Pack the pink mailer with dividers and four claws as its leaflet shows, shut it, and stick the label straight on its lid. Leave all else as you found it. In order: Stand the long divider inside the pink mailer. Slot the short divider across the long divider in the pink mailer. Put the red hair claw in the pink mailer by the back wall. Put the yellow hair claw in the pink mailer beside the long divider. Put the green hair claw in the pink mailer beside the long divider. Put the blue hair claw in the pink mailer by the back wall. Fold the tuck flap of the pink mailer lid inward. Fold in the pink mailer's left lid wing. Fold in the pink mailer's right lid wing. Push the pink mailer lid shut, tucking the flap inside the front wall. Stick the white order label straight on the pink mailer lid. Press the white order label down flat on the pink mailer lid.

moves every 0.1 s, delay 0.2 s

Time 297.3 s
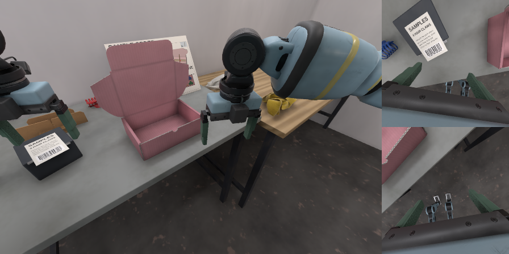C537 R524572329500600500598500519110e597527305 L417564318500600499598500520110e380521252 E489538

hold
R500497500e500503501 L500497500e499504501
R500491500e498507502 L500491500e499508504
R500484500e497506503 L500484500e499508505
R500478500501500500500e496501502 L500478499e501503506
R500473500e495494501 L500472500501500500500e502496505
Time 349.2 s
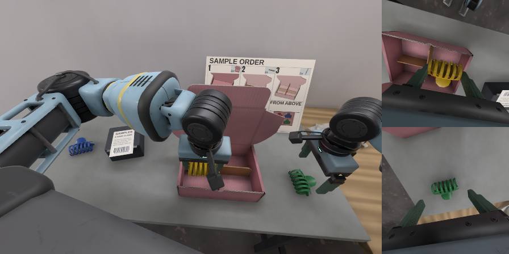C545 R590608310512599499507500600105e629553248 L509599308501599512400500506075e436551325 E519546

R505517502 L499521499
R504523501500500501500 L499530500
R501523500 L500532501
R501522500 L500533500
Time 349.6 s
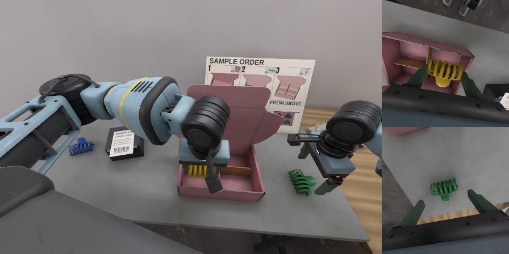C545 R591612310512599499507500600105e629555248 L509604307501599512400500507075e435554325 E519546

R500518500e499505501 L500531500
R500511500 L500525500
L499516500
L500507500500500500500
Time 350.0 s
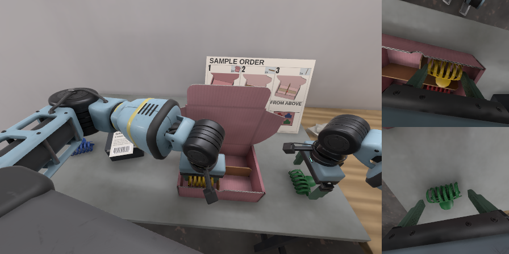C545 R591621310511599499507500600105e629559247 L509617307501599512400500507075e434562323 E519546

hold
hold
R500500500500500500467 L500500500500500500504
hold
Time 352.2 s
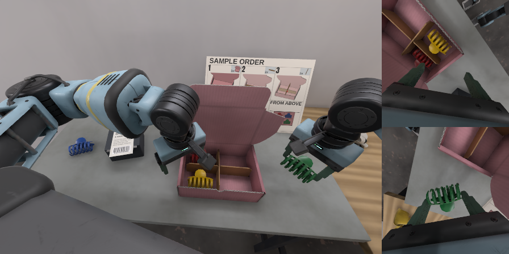C545 R573596308508599507437500577076e627547252 L493599312500599512417507444103e420553323 E519546

R457501496500458500500e485501518 L452499516500458496500
R460503497501461500500e483501518 L452499516500458496500
R462505498501474500500 L451500516500458496500
R463506499500488500500 L451500516501457496500
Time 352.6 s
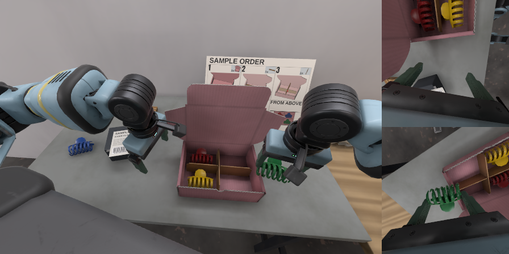C545 R555595305503599511403500524076e621547259 L472598319499599512467511406105e398553314 E519546

R466507501 L452499516501458496500
R471507502 L452499516501458495500
R483505501 L452499516501458495500
L452499515500458496500
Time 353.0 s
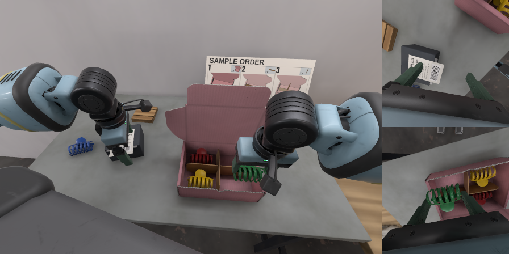C545 R539598305501599512400500506076e611549268 L450598325498599512531512406105e380551300 E519546

L452499515501458496500
L452500515501458496500
L452499516501458496500
L452499516501458496500
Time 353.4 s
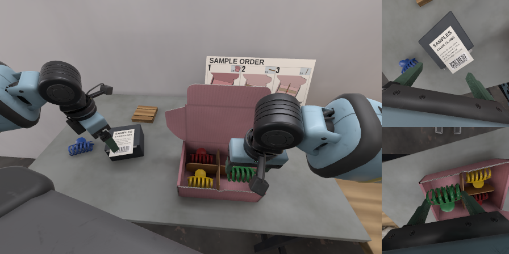C545 R537599305501599512400500507076e608550271 L429598332497599512582509443105e367547285 E519546

L454501515502458496500
L455504514502460496500
L458510513501468496500
L462516512501478498500
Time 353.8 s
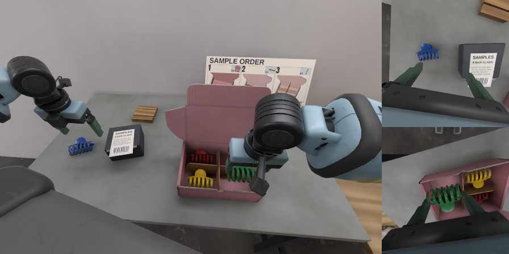C545 R537599305501599512400500507076e608550270 L409598338496599512600503503105e362544274 E519546

L469520510500489499500
L478520508500496500500
L488513504
hold
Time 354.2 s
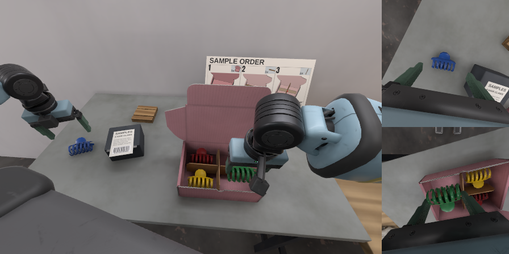C545 R537599305501599512400500507076e608550270 L393605343496599511595500531105e360543269 E519546

hold
hold
hold
R499510500500499500500 L503510499501499500500
R498521500 L505520499
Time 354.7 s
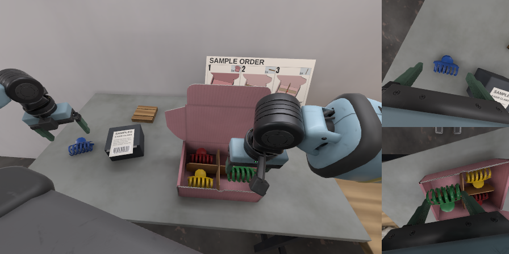C545 R537599305501599512400500507076e608550271 L392607343496599511595501532105e360543269 E519546

R499529500 L505524499500499499500
R500531500 L503524499
R500531500 L501524500
R500528500 L500521500
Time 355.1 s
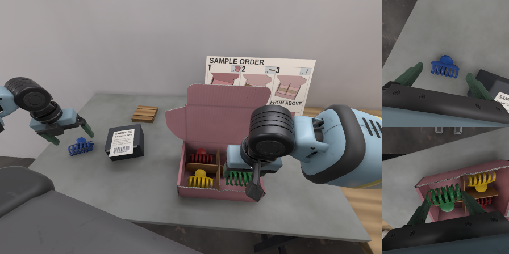C545 R536607305501599512400500506076e608554270 L393614343496599512594500533105e360544270 E519546

R500521500 L500512500
R500514500
R500507500501500500500 L500500500
hold
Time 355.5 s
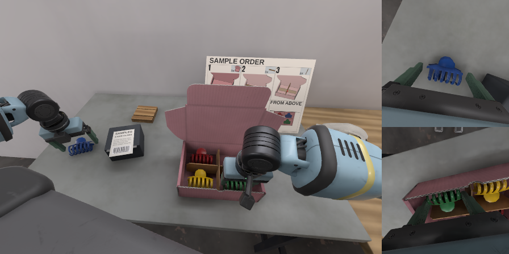C545 R536619305501599512400500506076e607560269 L393622343496599511594499533105e361545271 E519546

hold
R500501500500500500510 L500500500500500501467
R500501500500500500505
L500500500500500500500
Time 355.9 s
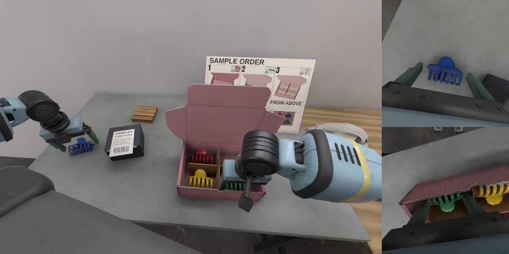C545 R536620305501599513400500506076e607561269 L393622343496599512594499533105e361545271 E519546

hold
hold
hold
hold
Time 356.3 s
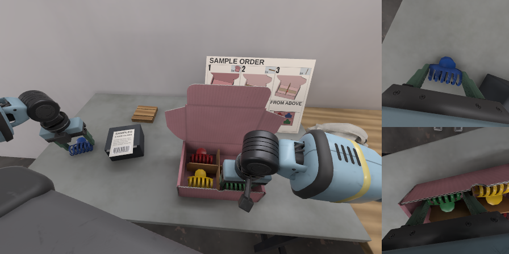C545 R536620305500599513400500506081e607562269 L393622343496599512594500533076e361545271 E519546

hold
R500488500 L500486500
R500475500 L500472500
R500466500 L501462500
R501465499 L504460498
R508464498499504500500 L513459496500501500500
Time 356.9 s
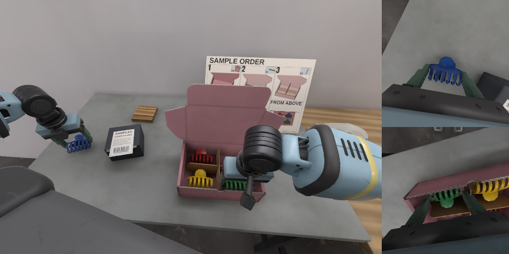C545 R536615305501599513400500506081e608559269 L393616343496599512594500533075e361544270 E519546

R517466495498509501500 L524462492500503500500
R530473490497513502500 L537473488499505500500
R540482486497516501500 L547485485499505500500
R545487485497516501500e531491469 L552494483500505500500
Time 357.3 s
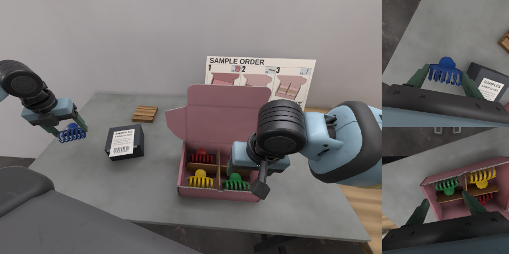C545 R540600304501599511401500512081e611551268 L399599341496599512595500531075e360542269 E519546

R546488485498514501500 L552498483500505500500
R546489485498513501500 L552500483500504500500
R546490485497514501500 L553500483499504499500
R546489485497514501500 L553500483499505499500e523512535
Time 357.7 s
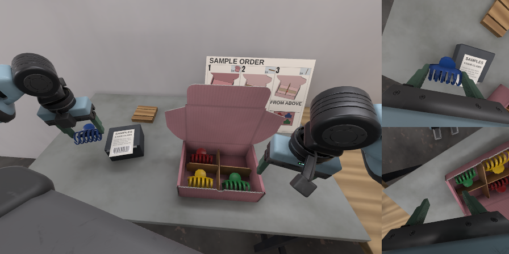C545 R558593298501600507406498534081e624548255 L420595334497599512597500524075e364546277 E519546

R546489485497513500500 L552500483500505500500e528511537
R546489485498513500500 L552500483500504500500e532512538
R545489485498514501500 L552500482500504500500e539512539
R540490486498512501500 L552500482500505500500e542512537
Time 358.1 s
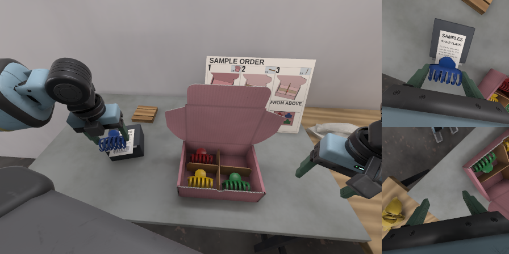C545 R579588292501600503415499553081e634546239 L443595327498599512598500517075e373551293 E519546

R533492489498510500500 L552500483499505500500e546510535
R519495494498506500500 L552500483499505500500e550503533
R506499498499502500500 L553500483500505499500e551495530
L553500485500504499500e552487526
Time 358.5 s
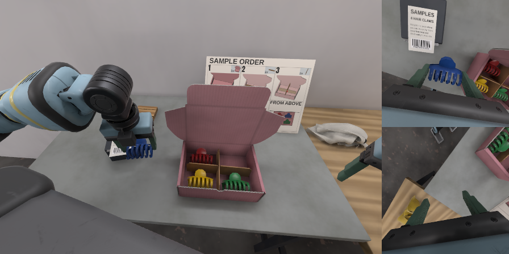C545 R596584287500600500426500568081e640544225 L466595320498599512599500511075e392556310 E519546

L553500488500504500500e555489521
L554499491500505500500e556492516
L554500493499505500500e555487512
L555500497500505499500e553487508
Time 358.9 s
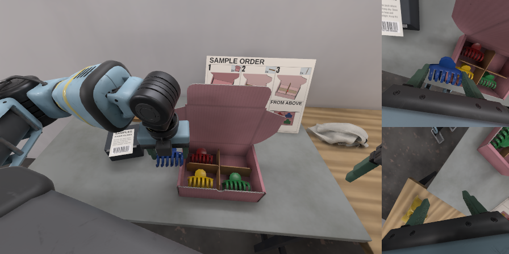C545 R598583286500600500428500569081e640544224 L489595314499599512600500504075e415552321 E519546

L554500500500504499500e551494503
L551502506500504499500e547499499
L548504512500504499500
L542505517
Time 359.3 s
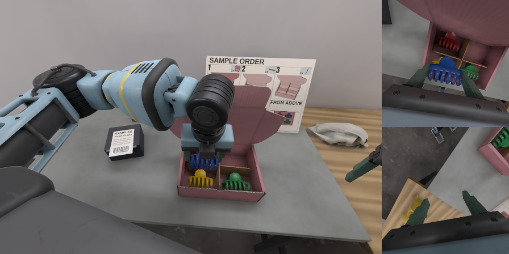C545 R598583286500600500427501569081e640544224 L513595312500599512600500497075e439548325 E519546

L535506521
L529507523
L522506521
L512504513
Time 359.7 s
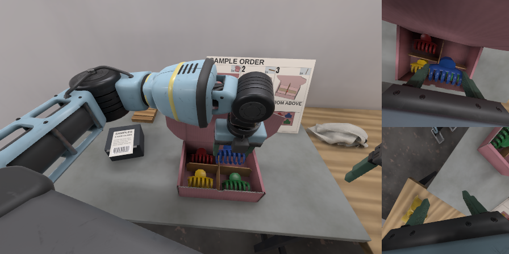C545 R598584286500600500427501569081e640544224 L531597319501599512600500494075e455549324 E519546

L504502505
hold
hold
L503509503501500500500
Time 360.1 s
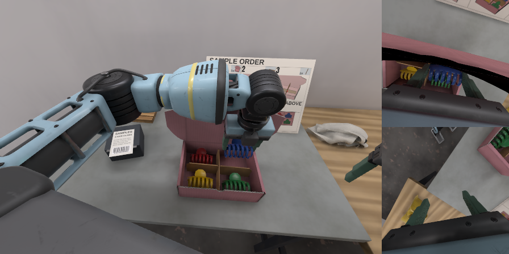C545 R598584286500600500427501569081e640544224 L538599325501599512600500494075e460550322 E519546

L506519505
L504528504
L502531502500500500500e502513498
L500533501e501513498
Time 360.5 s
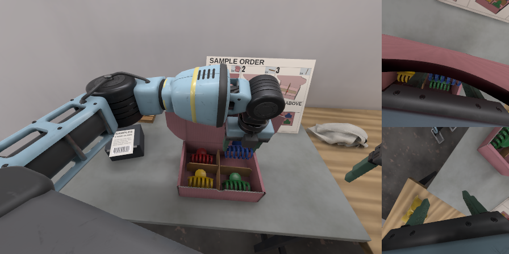C545 R598584286500600500427501569081e640544224 L539603326501599512600500494075e462552322 E519546

L500531501
L500525500
L500516500500500500505
L500508500
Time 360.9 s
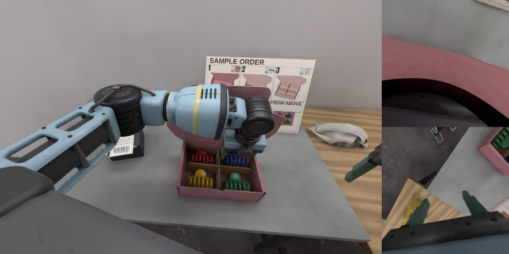C545 R598584286500600500427501569081e640544224 L539617327501599512600500494075e462558321 E519546

hold
hold
hold
hold
L500486500
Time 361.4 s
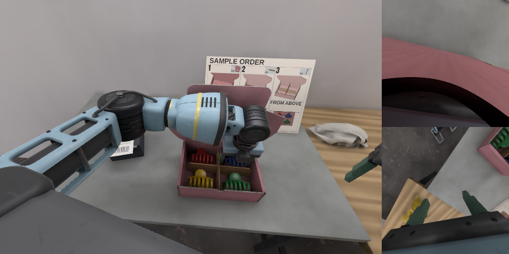C545 R598584286500600500427501569081e640544224 L539621327501599512600500494080e462561321 E519546

L500472500
L500463499
L499462494e500479503
L496466479499500500500e498481503
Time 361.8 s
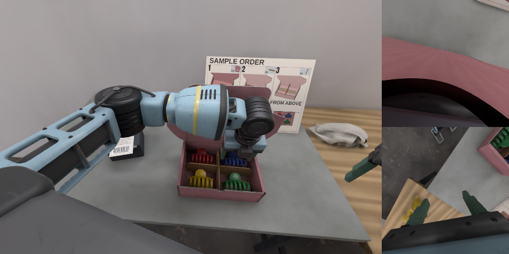C545 R598584286500600500427501569081e640544224 L539614327501599512600500494080e462558321 E519546

L490472465497500500500e495487503
L477474465496500501500
L464473473496500501500
L456474481496500501500
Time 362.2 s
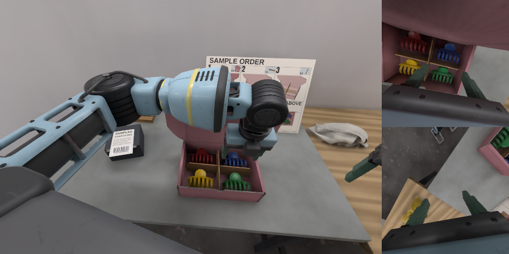C545 R598584286500600500427500569081e640544224 L536599316501599510600500493080e460550322 E519546

L454475487496500500500e460488506
L453475489496500500500e456477504
L453475489496500501500e456477501
L458478490496500501500e460486499
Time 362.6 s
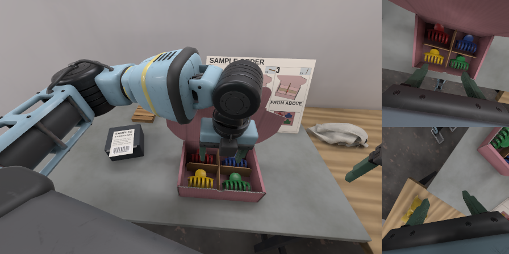C545 R598584286500600500427500569081e640544224 L518588308501600505600499493080e446546325 E519546

L465482492
L480491496498500501500
L494496499
L500500500
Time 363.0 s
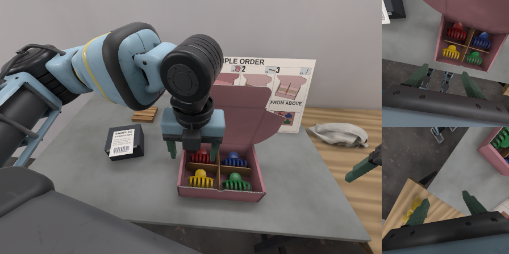C545 R598584286500600500427501569081e640544224 L501579304501600501600500493080e430539325 E519546

hold
hold
B496496505
B490489514
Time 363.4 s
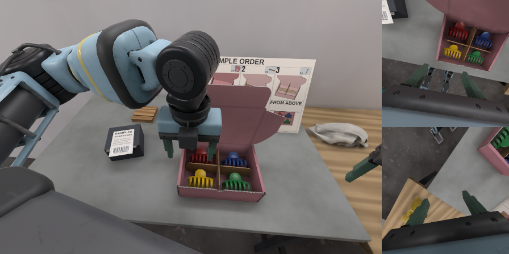C545 R598584286500600500427501569081e640544224 L501579304500600500600500493080e428538324 E519546

B483481524
B477474532
B472470538
B470467541
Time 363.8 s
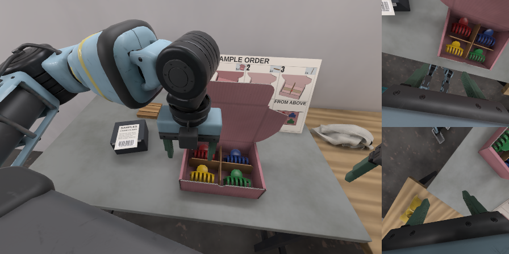C545 R598584286500600499427501569081e639544223 L501579304500600500600500493080e429538326 E519546

B470467541
B472469539
B476473535
B481479527
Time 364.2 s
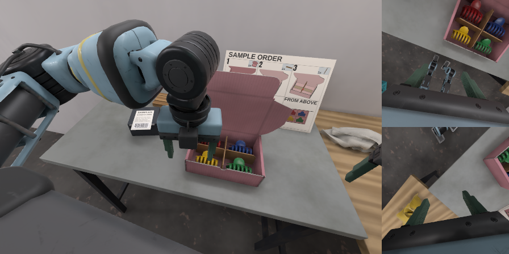C545 R598584286500600500427501569081e639544224 L501579304500600500600500493080e429539328 E519546

B487486518
B494493508
hold
hold
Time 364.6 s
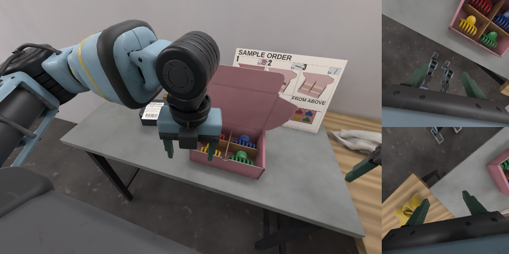C545 R598584286500600500427500569081e640544224 L501579304500600500600500493080e428539326 E519546

hold
hold
hold
hold
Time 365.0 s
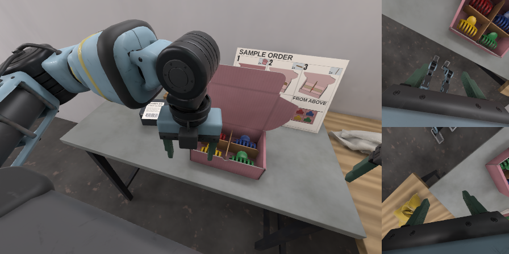C545 R598584286500600500427501569081e640544223 L501579304500600500600500493080e428538324 E519546

hold
R492492512499505503465 L497498512500508497460
R485483523499511507500 L495496526500517495460
R479477532499515509500 L492495539500525492460
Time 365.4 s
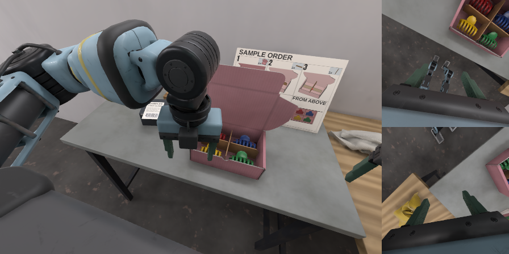C545 R597583287500600499428500570081e640544224 L501579305500600500600500492080e428539324 E519546

R477475535499516510500 L491493545500530491468
R477474536499517510500 L490492547500533490500
R478474536499517510500 L490492547501533489500
R477474536498517510500e483488530 L490493548503533489500
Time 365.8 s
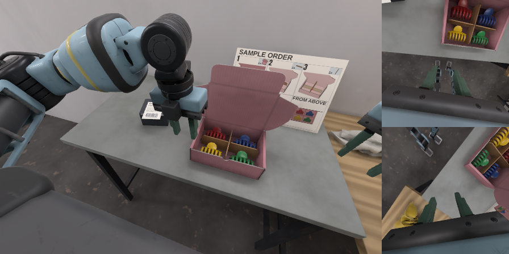C545 R588573300486599499446493584046e636542236 L497576322512599497588488455035e418542322 E519546

R476473537498517511500e482487529 L491492548506532488500e489503496
R477473537499517511500e481489527 L492492548507532488500
R478474537499517510500e480489525 L493492548507532488500
R478474537499517510500 L499495548508533487500
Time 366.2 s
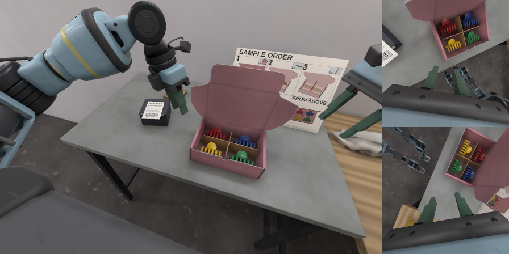C545 R578561316470596501471490595046e628537250 L493573342527596493554479418035e411546320 E519546

R478474538499517510500 L505496549509533486500
R481477539499518510500 L512499547510532486500
R484479541499518511500 L517500544512529486500
R489484542497517511500 L518501535511524489500
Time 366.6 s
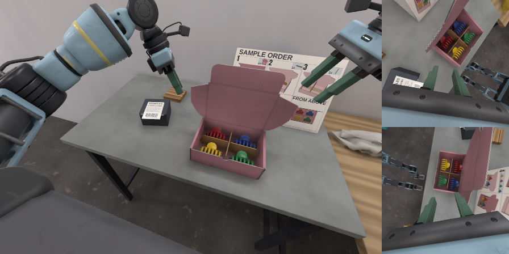C545 R568550333458590508498491600046e618532261 L492570364540590487505483402035e415547322 E519546

R494489543495515511500 L516500525508518492500
R498494540496513511500 L511500515505511495500
R501499534497511509500
R502501521498507505500
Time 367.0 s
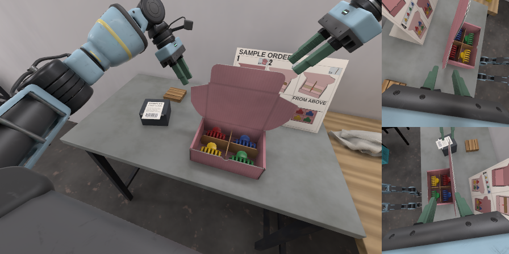C545 R563543351446583514523499597046e604528271 L499571378549585483472498404035e430546325 E519546

R501500508
hold
R502500500500500500500
hold
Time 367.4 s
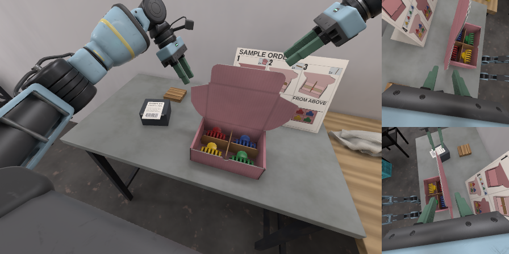C545 R564543358442580516531503595046e593526277 L499571378550585484470499405035e432546325 E519546

hold
R493506500 L503506497501501499500
R488513501 L506512494
R485517502 L508516494e495508499
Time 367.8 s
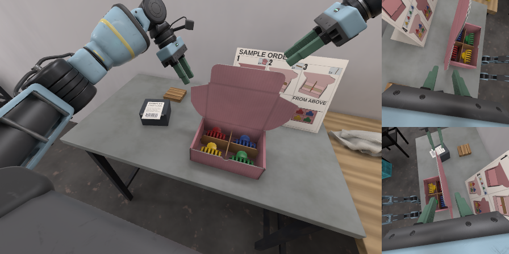C545 R564544358442580516531503595046e593526277 L499571378550585484470499405035e432546325 E519546

R484517503 L509515495
R484517503500499500500e500507501 L509515496
R485518503 L508514497
R487517503 L504508499
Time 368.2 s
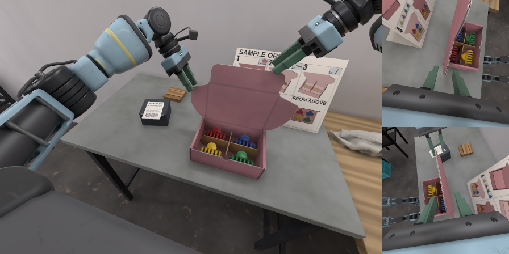C545 R557551359442580516531504595046e595531277 L503577376550585484469500405035e430549325 E519546

R489516503 L501503500
R494509502
hold
R500500500
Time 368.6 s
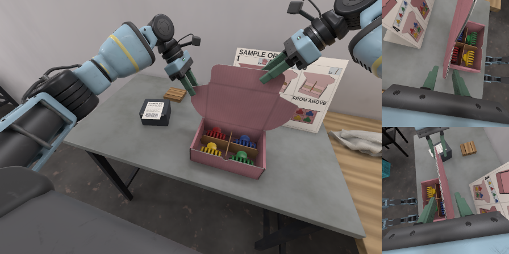C545 R551558360441580516530504595046e594535278 L505581375550585484469500405035e431551325 E519546

R500500500500500500460 L500500500500500500465
R500500500500500500460
R500500500500500500463
hold
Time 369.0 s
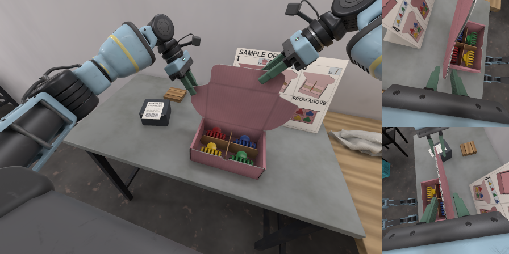C545 R551558360441580516530503595031e594535278 L505580375550585484469500405020e431551325 E519546

hold
hold
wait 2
R501501498508500497505
R500501495516500494500 L500500500501500500500
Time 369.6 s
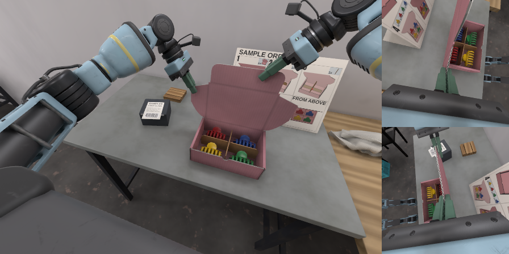C545 R551558360442580516530503595003e594535278 L505580375550585484469500405002e431551325 E519546

R500503493521500493500
R500504492523500492500
R499506492527501490500e536510472
R499508492531501489500e535510469
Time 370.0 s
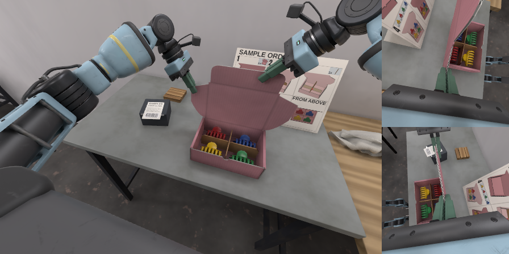C545 R551558359447578532530483594003e606539272 L505580375550585485469501405002e431551325 E519546

R500510492532500488505
R500511493531500489500e524513474
R500512494530501489500e518516479
R500513495528500490500e512526483
